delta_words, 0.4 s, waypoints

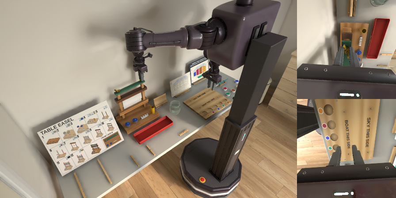R 401 865 1078, 1 100 1, -57 0 82, 28. L -97 734 1052, 0 100 0, 53 0 -85, 13. Base. Camera 1797, -4 66 75, 100 7 0

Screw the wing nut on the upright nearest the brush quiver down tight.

R right 0 tipaway 0 L up 1 away 1 cw 10 open 33 B500500500
